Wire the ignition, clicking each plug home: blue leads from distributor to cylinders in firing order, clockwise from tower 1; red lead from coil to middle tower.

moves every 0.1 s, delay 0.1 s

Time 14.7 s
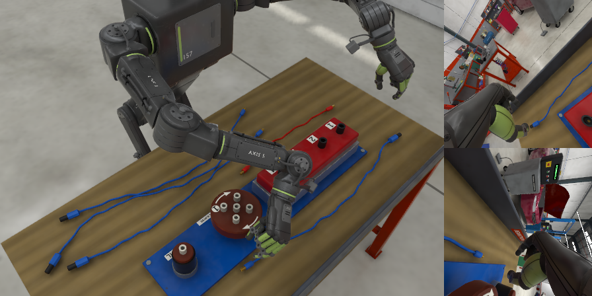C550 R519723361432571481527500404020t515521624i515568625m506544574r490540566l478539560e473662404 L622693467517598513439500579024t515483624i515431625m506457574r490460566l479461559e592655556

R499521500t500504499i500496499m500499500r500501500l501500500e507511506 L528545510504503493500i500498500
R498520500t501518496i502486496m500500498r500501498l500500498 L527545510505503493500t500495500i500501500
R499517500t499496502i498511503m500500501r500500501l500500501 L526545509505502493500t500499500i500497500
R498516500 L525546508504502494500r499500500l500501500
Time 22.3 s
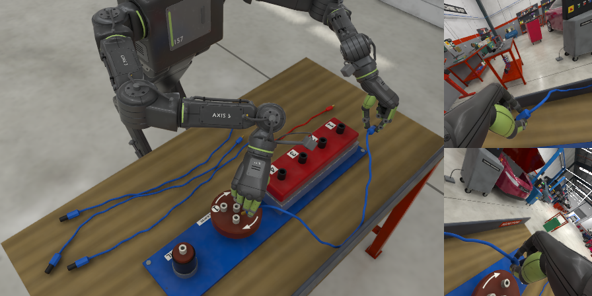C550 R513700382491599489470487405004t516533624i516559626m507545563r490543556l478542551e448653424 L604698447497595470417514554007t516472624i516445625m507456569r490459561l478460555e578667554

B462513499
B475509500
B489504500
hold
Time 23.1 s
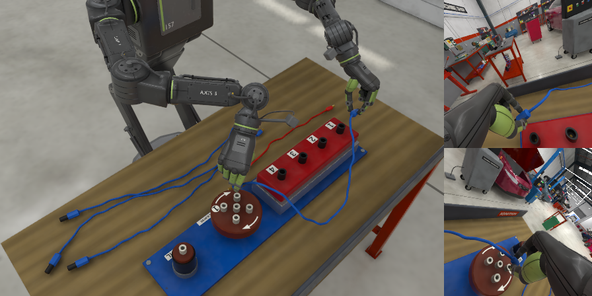C550 R509702394490599490470488405004t516533624i516559626m507545563r490543556l478542551e444653435 L599700459496596471417513554007t516472624i516445625m507456569r490459561l478460555e574667565

hold
hold
hold
hold
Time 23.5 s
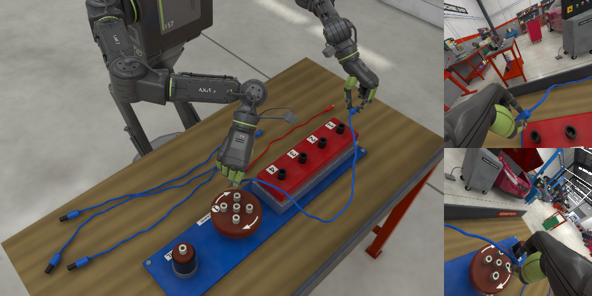C550 R508701395491599490470487405004t516533624i516559626m507545563r490543556l478542551e444653435 L599699460496595470417514554007t516472624i516445625m507456569r490459561l478460555e574667565

Lt500490498
hold
hold
hold
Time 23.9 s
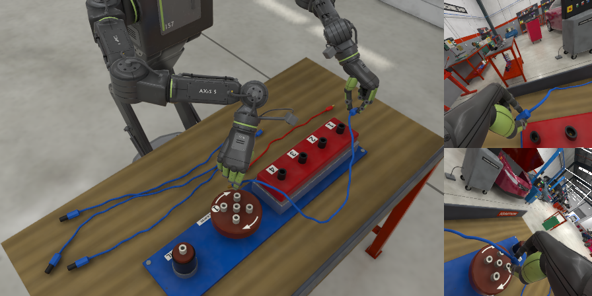C550 R508701395490599490470487405004t516533624i516559626m507545563r490543556l478542551e444653435 L598699460496595471417514554007t515472625i516445625m507456569r490459561l478460555e574667565

hold
hold
hold
hold
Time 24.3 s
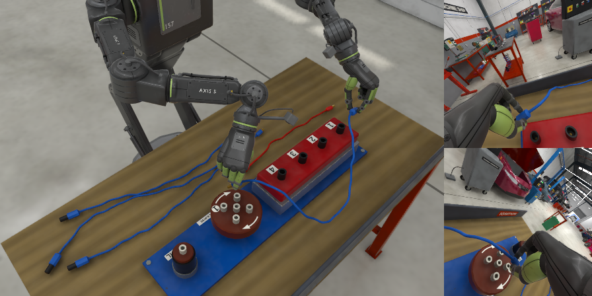C550 R508701395490599490470487405004t516533624i516559626m507545563r490543556l478542551e444653435 L599699460496596471417514554007t515472625i516445625m507456569r490459561l478460555e574667565

hold
hold
R499498501500500499500 L497495500
R499497501500501498500 L495492498499499501500
R500496500499503495500 L488491493496497502500
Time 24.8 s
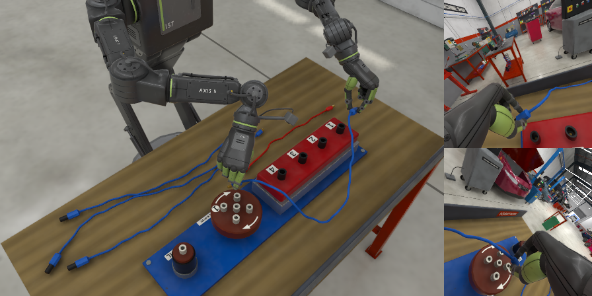C550 R508701395491599490470488406004t516533624i516559626m507545563r490543556l478542551e443653435 L598698460496595470417513554007t515472625i516445625m507456569r490459561l478460555e573666564

R501497498498506491500 L480492488492495504500
R502499497497508487500 L471494482489493506500
R504502497497510484500 L465496477487491508500
R505504497497510483500 L459497473486490508500e490514479
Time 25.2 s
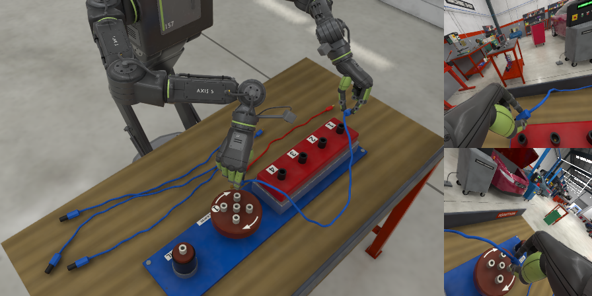C550 R510701394505599487459490409004t516533624i516559626m507545563r490543556l478542551e441655434 L589696453493590458412514545007t515472625i516445625m507456569r490459561l478460555e572670560

R506506497497510484500 L456500471486490508500e487516475
R506507497496510484500 L454501470485490509500e484518472
R505508498497510483500 L454503470485490509500
R504508498497510483500 L455504470485490509500
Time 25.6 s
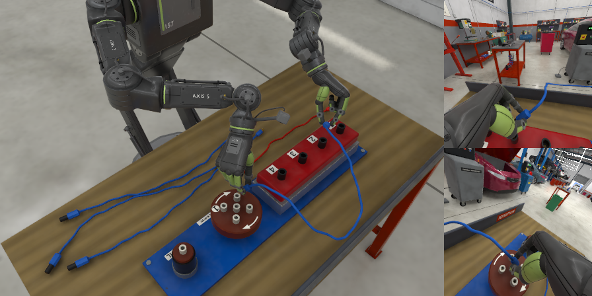C550 R514704392526594479444497417004t516533624i516559626m507545563r490543556l478542551e439660434 L570696439490578438405510528007t515472625i516445625m507456569r490459561l478460555e565678549

R503509499497511484500 L456505471485490509500
R502509500496510484500 L460508475485490509500e472521473
R501509501496510483500 L466511478485490508500e472520477
R501508502497510484500 L472514483486490508500e473521483
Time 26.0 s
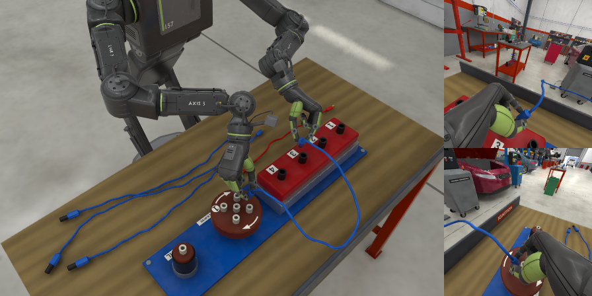C550 R516708390544584469432509427004t516533624i516559626m507545563r490543556l478542551e435666434 L552698426491561421401501512007t515472625i516445625m507456569r490459561l478460555e553688537

R500507502497510485500 L478517487487491508500
R500505502497508487500 L486516492490493506500
R499504503498505491500 L492515496493495504500
R500502503499503495500 L496511500496497502500i501509497
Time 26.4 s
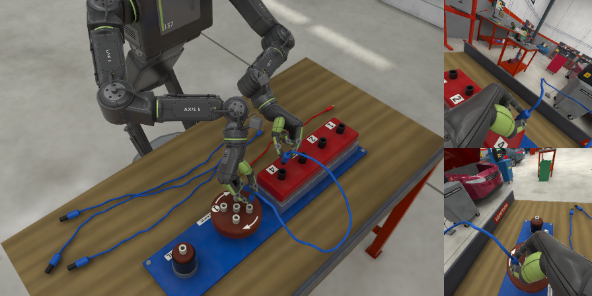C550 R516711390556572459426521436004t516533624i516559626m507545563r490543556l478542551e433670434 L543705420496546411400493501007t515472625i516445625m507456569r490459561l478460555e544696534

Re502499500 L499507501498499501500
hold
L501500502
L500499502
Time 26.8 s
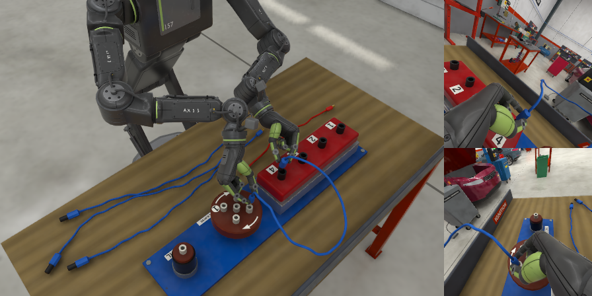C550 R516711390557570457426523437004t516533624i516559626m507545563r490543556l478542551e433670434 L543708420497544410400491499007t515472624i516444626m507456569r490459561l478460555e543697534

hold
hold
R500499501
L501498502
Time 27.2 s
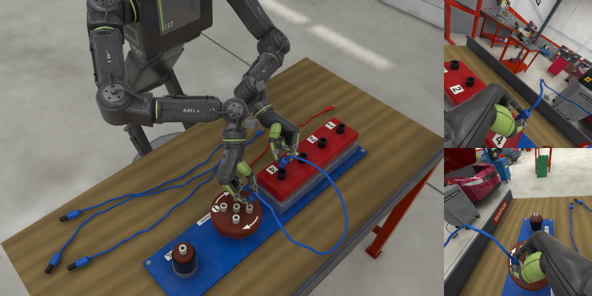C550 R516711390557570458426523437004t516533624i516559626m507545563r490543556l478542551e433670434 L543708420497544410400491499007t515472624i516444626m507456569r490459561l478460555e543697534

Rt499513496
hold
hold
R498501502497500499500
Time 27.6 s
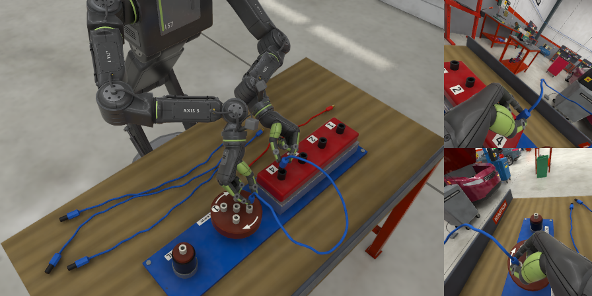C550 R516711390557570458426523437004t515533624i516559626m507545563r490543556l478542551e433670434 L543708420497544410400491499007t515472624i516444626m507456569r490459561l478460555e543697534

R497503503494500499500e498510502 L500499502
R498504503495500499500
R500504502e501510503
R500505501e501510503
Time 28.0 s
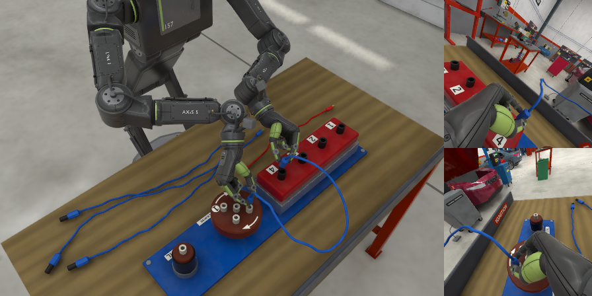C550 R515713390558567454426520436004t515533624i516559626m507545563r490543556l478542551e432674435 L543708420497544410400491499007t515472624i516444626m507456569r490459561l478460555e543697534

R500505502e501510503
R500503502e502506502
Rt501515495i503484494e502502501
Rt501513496i502485495
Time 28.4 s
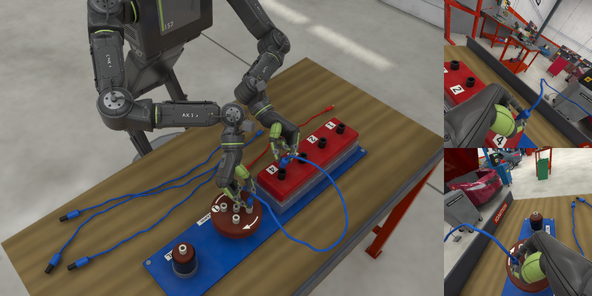C550 R515716390558567454426520436004t515533624i516559626m507545563r490543556l478542551e432676435 L543708420497544410400491499007t515472624i516444626m507456569r490459561l478460555e543697534

hold
Ri503485495
hold
R501498502
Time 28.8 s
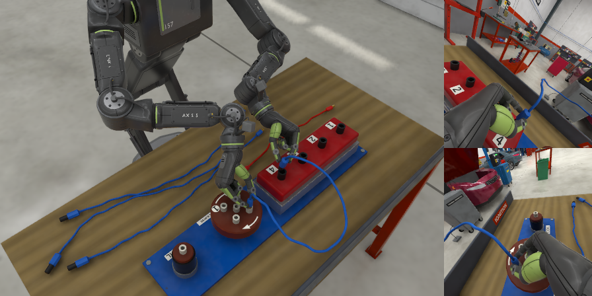C550 R515716390558567454426520436004t515534624i516560626m507545563r490543556l478542551e432676435 L543708420497544410400491499007t515472624i516444626m507456569r490459561l478460555e543697534

R502497503 Lt500491498
hold
hold
hold
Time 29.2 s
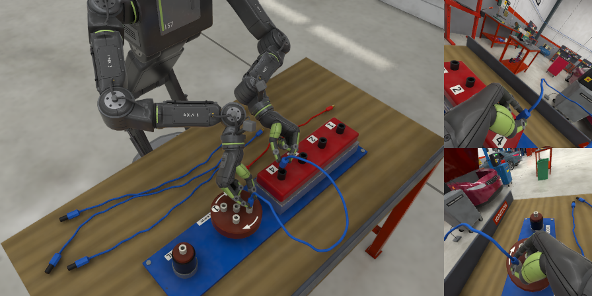C550 R516715391558567454426520436004t514534624i517560626m507545563r490543556l478542551e432676435 L543708420497544410400491499007t515472624i516444626m507456569r490459561l478460555e543697534

R500499502t503512496
R499500502t504518494i503479491
R499502501t504519493i503478490e500508503
R500505501t503520493i502477490e501511504
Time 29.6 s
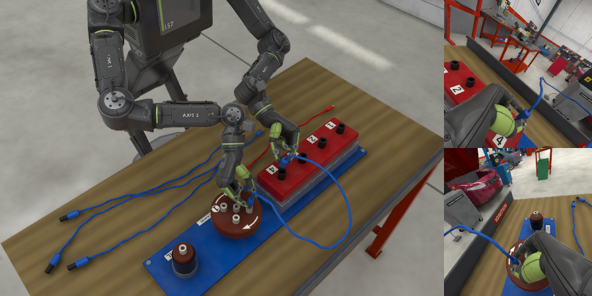C550 R516716391558567454426520436003t516534624i521558626m507545563r490543556l478542551e432677436 L543708420497544410400491499007t515472624i516444626m507456569r490459561l478460555e543697534

R500507501e502510504
R500504501t503525490i499474488e501507503
R501501503t504523491i503476489
Rt504528488i505472487
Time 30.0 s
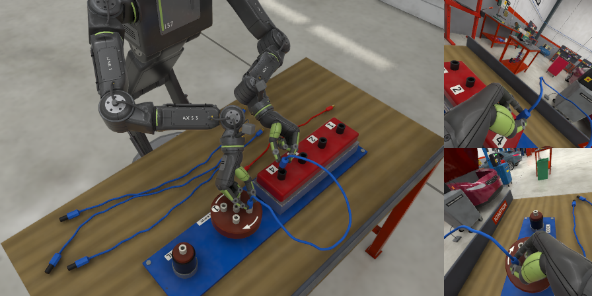C550 R515718390558567453426520436003t516534624i517559626m507545563r490543556l478542551e432680437 L543708420497544410400491499007t515472624i516444626m507456569r490459561l478460555e543697534

R501501503t505531485i506468483
Rt505537481i506462477
R501502503t506540478i508459474
R501504503t507541476i510457472e502506503
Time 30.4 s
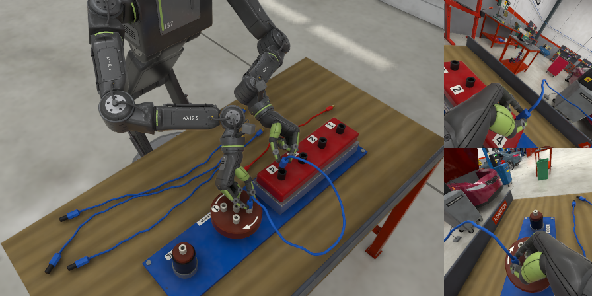C550 R515718390558566453426520436002t516535623i516559626m507545563r490543556l478542551e432680437 L543708420497544410400491499007t515472624i516444626m507456569r490459561l478460555e543697534

R501506504e502509504
R502507504e502509504
Re502507503
Rt505538478i510455471
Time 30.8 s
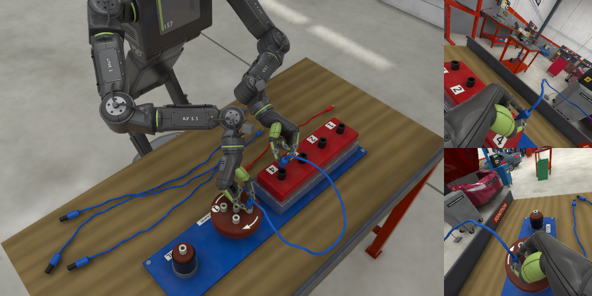C550 R515718390558566452426520436001t517537623i516561626m507545563r490543556l478542551e432683438 L543708420497544410400491499007t515472624i516444626m507456569r490459561l478460555e543697534

hold
hold
R501505503
R501501503
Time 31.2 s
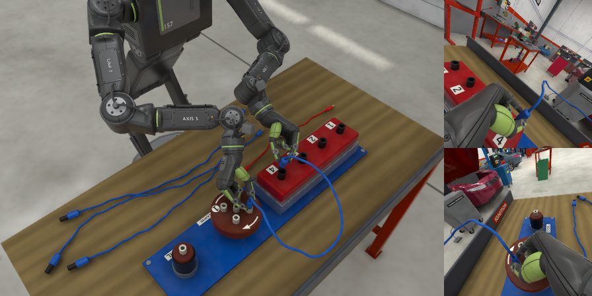C550 R515718390558566452426520436001t517537623i516561626m507545563r490543556l478542551e432683438 L543708420497544410400491499007t515472624i516444626m507456569r490459561l478460555e543697534

R500496503
R501496502
L500498502
R500497503
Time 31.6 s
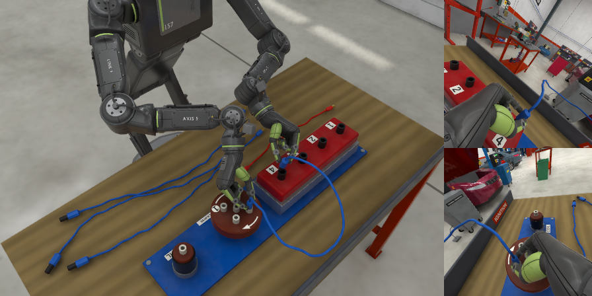C550 R516717390558567453426520436001t516537623i516561626m507545563r490543556l478542551e432683438 L543708420497544410400491499007t515472624i516444626m507456569r490459561l478460555e543697534

hold
Rt506536480i511454470
hold
R500498503t504525489i507467484 L500499502498500499500
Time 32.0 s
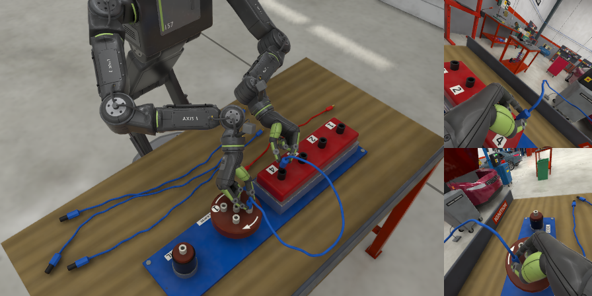C550 R515717390558567453426520436001t516538623i515561626m507545563r490543556l478542551e432683438 L543708420497544410400491499007t515472624i516444626m507456569r490459561l478460555e543697534

R500499503t501506498i502492498 L500500504494500497500
R501500503t500499500i500502500 L500501505491500495500
R501500503t500498499i500504500 L501502505489500494500e499508508
R500500502t500494500i499506500m500500501r500499501l500500501 L501502505488500494500e499507508
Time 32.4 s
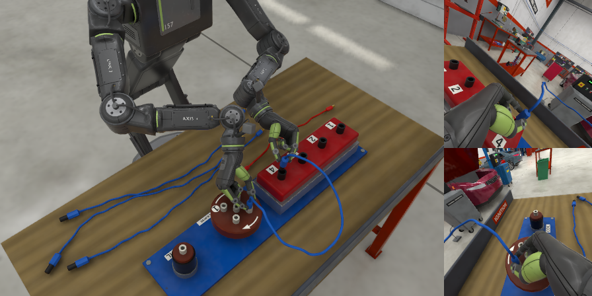C550 R516717391558567453426520436005t516535623i516564626m507545563r490543556l478542551e432683438 L543709421499533406400498500007t515472624i516444626m507456569r490459561l478460555e543700537

Rt499489500i499507499m500499505r500498504l501498503 L501502505490500495500
Rt499491501i499506499m500499504l501497504 L500501503493500496500
Ri500501499m500498508r500498506l500499504 L500500502496500498500
Rt500499501i500499500m499499507r500500504l500499503
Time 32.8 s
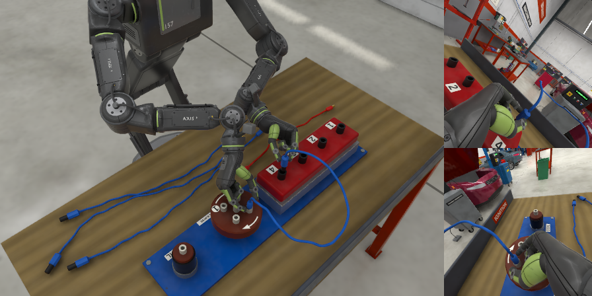C550 R516718391558567454426520436017t515525623i515571625m507544568r490541560l479539555e432683438 L544709422501523403400504500007t515472624i516444626m507456569r490459561l478460555e542703540

Rt500500501r500500504
Rm500500502r500500503l500500502
Ri500499500m500501502
Rr500500502l500500502 L499499501
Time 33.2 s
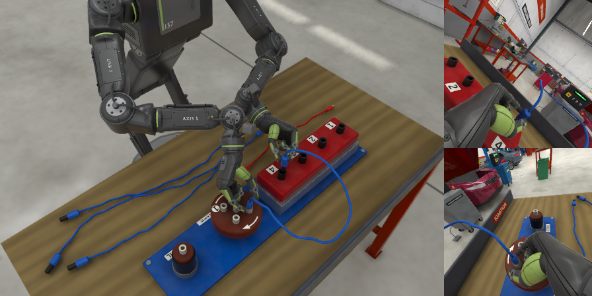C550 R516718391558567454426520436016t515525624i515570625m506543573r490541565l478540558e432683438 L544709422501523403400504500007t515472624i516444626m507456569r490459561l478460555e542703540

Ri500499500 L499500501
Rr500500501 L499502501501500501500
Rl501500501 L499503501
L500504501
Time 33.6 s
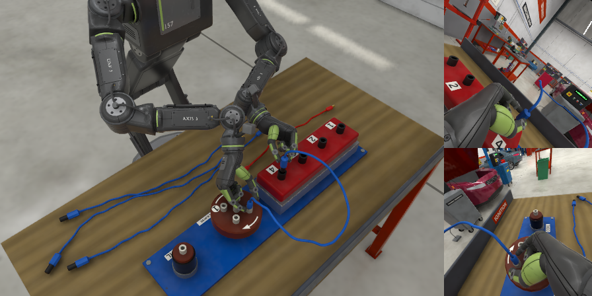C550 R516718391558567454426520436016t515525624i515569625m506544574r490541566l478539559e432683438 L543711421501524403400503500007t515472624i516444626m507456569r490459561l478460555e542703539

L500505501
L500505502
hold
hold
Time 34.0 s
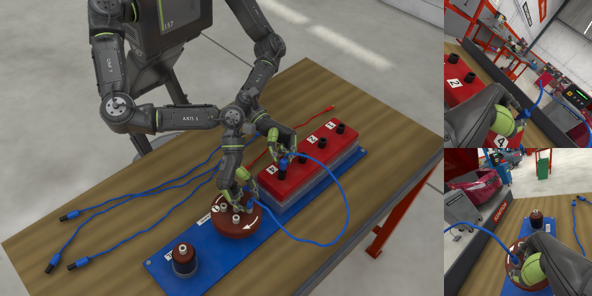C550 R516718391558567454426520436016t515525624i515569625m506544574r490541566l479539559e432683438 L543713421500524403400503500007t515472624i516444626m507456569r490459561l478460555e541704540

hold
hold
hold
L500501501
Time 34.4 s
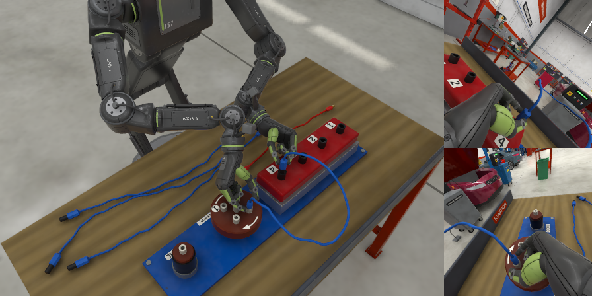C550 R516718391558567454426520436016t515525624i515569625m506544574r490541566l479539559e432683438 L543713421501524403400503500007t515472624i516444626m507456569r490459561l478460555e541704540

L501504501
L500505501
L500506501t498491497
hold
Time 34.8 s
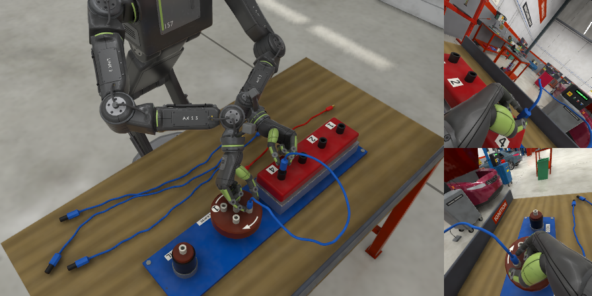C550 R515718391558567454426520436016t515525624i515569625m506544574r490541566l479539559e432683438 L544714421501523403400503500007t517471624i516444626m507456569r490459561l478460555e540704540

hold
hold
hold
hold
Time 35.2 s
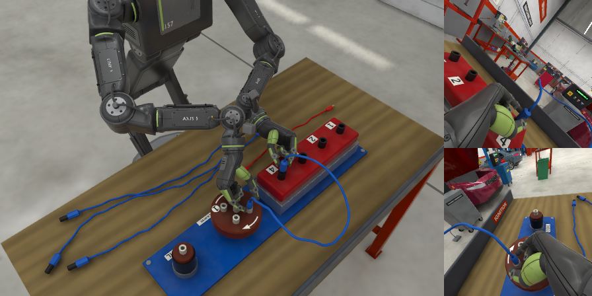C550 R516718391558567454426520436016t515525624i515569625m506544574r490541566l479539559e432683438 L544715421501523403400503500007t516472624i516444626m507456569r490459561l478460555e540705540

hold
hold
L500499501
hold
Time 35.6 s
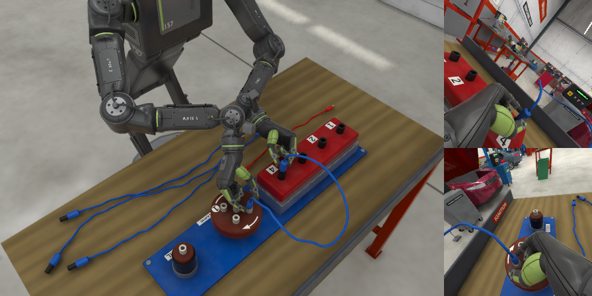C550 R516718391558567454426520436016t515525624i515569625m506544574r490541566l479539559e432683438 L544715421501524403400503500007t516471624i516444626m507456569r490459561l478460555e540705540

Lt498491498i502511496
hold
Lt498494499i501508498
Lt499498499i500503499
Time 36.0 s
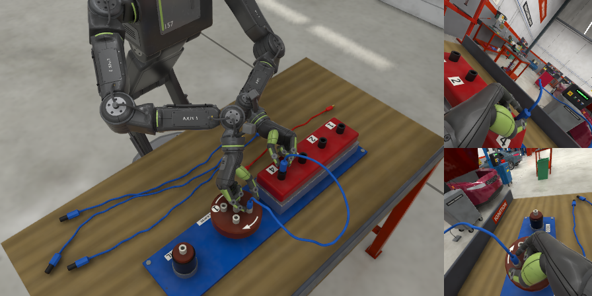C550 R516718391558567454426520436016t515525624i515569625m506544574r490541566l479539559e432683438 L544715421501524403400503500007t515472624i516445626m507456569r490459561l478460555e540705540

Lt500501500i500499500
Lt500503500i499497500
Lt500505500i499495500
Lt500509500i499485499m500500502r500500502l500500502
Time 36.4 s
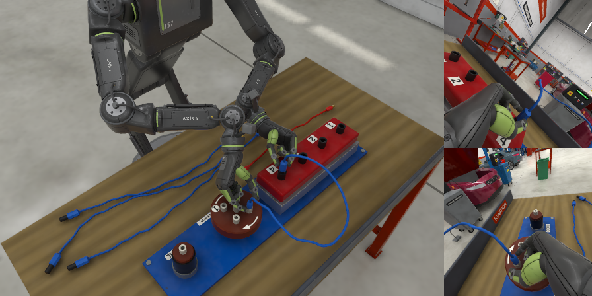C550 R516718391558567454426520436016t515525624i515569625m506544574r490541566l479539559e432683438 L544715421501524403400503500011t515475624i516442626m507456569r490459561l478460555e540705540

Lt499505500i499488499m500501503r500501503
Lt500499500i500492500m500501504r500502503
L500498502500500500500t500496500m500500502r500501503l501500502
L499497500504500500500t500496500m500500502
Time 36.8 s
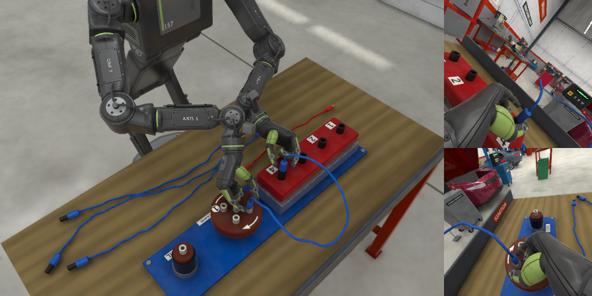C550 R516718391558567454426520436016t515525624i515569625m506544574r490541566l479539559e432683438 L543715421500524403400503500020t515478624i515430626m507457573r490460564l478460557e540705540

L499495498508500501500r500500502
L498494496510500501500l500500501
L498496496510500501500
L498496496510500501500e501488488
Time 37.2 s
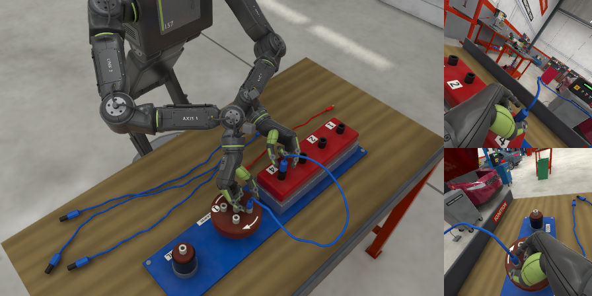C550 R516718391558567454426520436016t515525624i515569625m506544574r490541566l479539559e432683438 L543714420500537407400501500018t515476624i515430626m507457574r490460566l478460559e540701536

L498497497509500501500e501488489
L499497499506500501500
hold
hold
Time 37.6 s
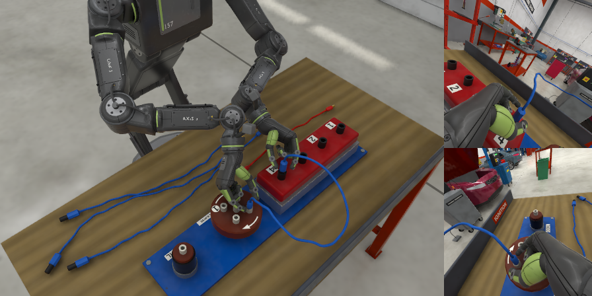C550 R515718391558567454426520436016t515525624i515569625m506544574r490541566l479539559e432683438 L543714419500545411400500500018t515476624i515430626m507457574r490460566l478460559e541698534

hold
Lt500496500i500506500
L500499501
Lt500496500i500506499
Lt500496500i500507499
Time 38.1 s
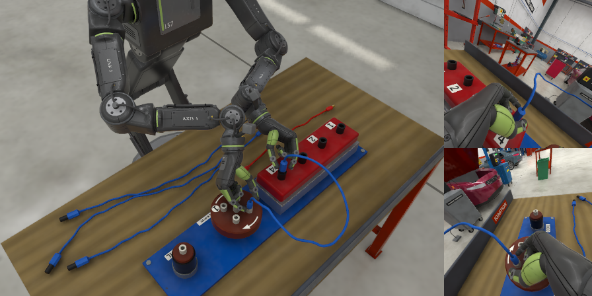C550 R516718391558567454426520436016t515525624i515569625m506544574r490541566l479539559e432683438 L543714418500545411400500500011t515472624i515436626m507457574r490460566l478460559e541698533

Lt500496500i500506500
Li500504500
Lt500494498i501507498
Lt502479492i504521491m500500498r500499498l501500498
